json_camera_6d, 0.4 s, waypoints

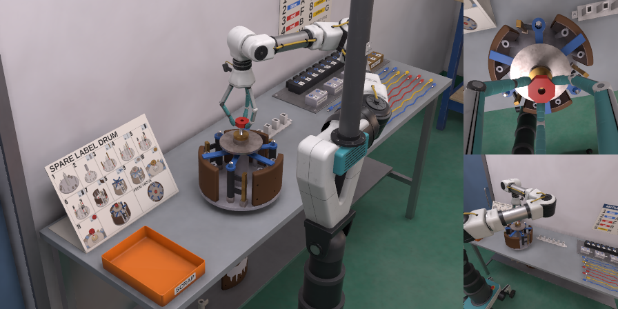R 32 -107 2260, 0 83 56, 98 -10 15, 40, tips 0 -25 199, 23 14 199, -23 13 200. Base. Camera 1463, 1 -83 -56
{"arm": {"position": [0.032, -0.107, 2.260], "rotation": [-0.177, -0.551, 0.815, 0.984, -0.098, 0.148], "gripper": 0.040, "thumb": [0.000, -0.025, 0.199], "index": [0.023, 0.014, 0.199], "middle": [-0.023, 0.013, 0.200]}, "base": [0.000, 0.000, 0.000]}

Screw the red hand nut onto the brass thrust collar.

{"arm": {"position": [0.030, -0.102, 2.264], "rotation": [-0.170, -0.556, 0.814, 0.985, -0.093, 0.143], "gripper": 0.025, "thumb": [0.000, -0.009, 0.194], "index": [0.004, 0.002, 0.192], "middle": [-0.001, 0.001, 0.192]}, "base": [0.000, 0.000, 0.000]}
